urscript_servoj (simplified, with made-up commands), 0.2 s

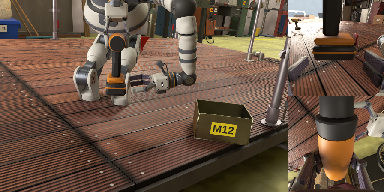R joints 150 -7 76 106 81 68 101, 392 130 354, 36 17 -92, -28 96 7, 58. L joints 124 27 -9 92 79 -89 -10, 369 189 191, 26 -94 -21, -96 -26 0, 120. Torso joints 162. Camera 1411 398 502, -94 -14 -31, -17 98 9
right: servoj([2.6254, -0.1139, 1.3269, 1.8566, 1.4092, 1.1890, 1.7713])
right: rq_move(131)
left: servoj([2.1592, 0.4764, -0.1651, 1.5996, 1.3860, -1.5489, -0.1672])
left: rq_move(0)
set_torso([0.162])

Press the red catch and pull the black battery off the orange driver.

right: servoj([2.6341, -0.1176, 1.3458, 1.8526, 1.4246, 1.1987, 1.7779])
right: rq_move(151)
left: servoj([2.1607, 0.4712, -0.1581, 1.6066, 1.3913, -1.5408, -0.1707])
